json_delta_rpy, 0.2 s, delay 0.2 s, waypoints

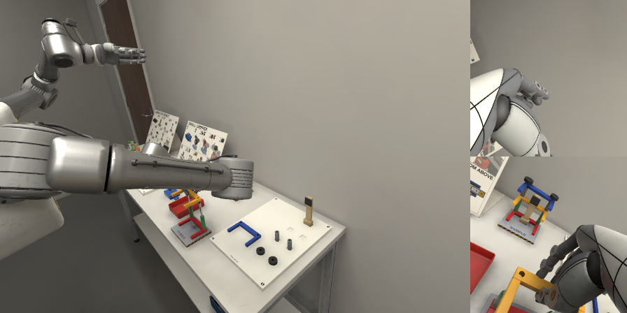R 543 -56 177, 5 4 -100, 93 -37 3, 12, tips 16 34 135, 28 61 136, 1 63 135, -11 47 61. L 582 133 694, 66 -75 -11, -74 -67 12, 104, tips 9 10 133, 25 -112 135, 7 -113 135, -11 -113 131. Base. Camera 8 -705 684, 72 55 -42, 57 -81 -9

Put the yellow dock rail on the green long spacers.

{"right": {"position": {"x": 0.0, "y": 0.0, "z": -12.0}, "rotation": {"roll": 0.0, "pitch": 0.6, "yaw": 0.0}, "grip": 0.00, "thumb": {"thumb_x": 7.1, "thumb_y": 40.4, "thumb_z": -19.1}, "index": {"index_x": -6.1, "index_y": -20.9, "index_z": -9.7}, "middle": {"middle_x": 4.2, "middle_y": -16.8, "middle_z": -9.2}, "ring": {"ring_x": 0.0, "ring_y": -1.6, "ring_z": 0.7}}, "left": {"position": {"x": 0.6, "y": -0.4, "z": -0.5}, "rotation": {"roll": 0.0, "pitch": -0.1, "yaw": 0.0}}, "base": {"forward": -0.7, "left": -0.2, "turn_left": 0.0}}
